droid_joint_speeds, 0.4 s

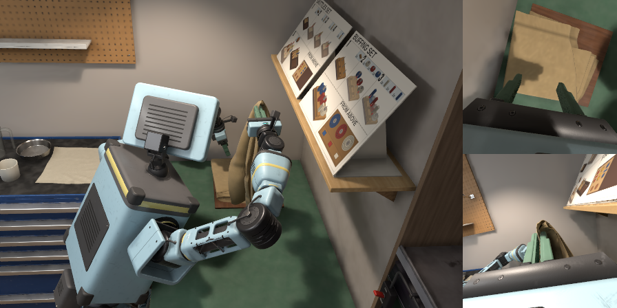R joints 166 40 -109 102 -129 -15 78, 507 -5 566, 29 94 17, 95 -30 0, 5. L joints 118 62 -75 102 84 -85 21, 569 343 172, 34 -9 -94, -32 -95 -2, 70. Torso joints 376. Base. Camera -190 -1099 1241, 40 73 -56, 89 -45 4

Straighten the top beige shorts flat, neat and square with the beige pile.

[0.00, 0.00, 0.00, 0.00, 0.00, 0.00, 0.00, 1.00, -0.15, -0.24, -0.09, -0.21, -0.15, 0.11, 0.09, 0.36, 0.000, 0.000, 0.000, 0.000]
